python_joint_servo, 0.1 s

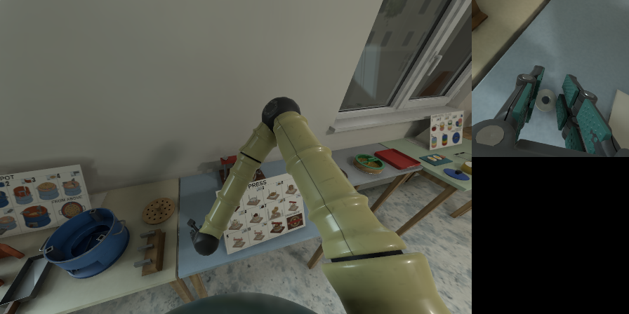R joints 107 2 40 129 26 61 133, 540 109 42, 57 26 -78, 40 -92 -1, 29. Torso joints 656. Base. Camera 137 -13 779, 79 -11 -60, -14 -99 0
arm.servo_j([1.867, 0.033, 0.707, 2.256, 0.462, 1.071, 2.327])
arm.gripper.move(0.029)
torso.move(0.656)
base.move(0.000, 0.000, 0.000)

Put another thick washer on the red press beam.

arm.servo_j([1.913, 0.043, 0.728, 2.281, 0.500, 1.059, 2.315])
arm.gripper.move(0.000)
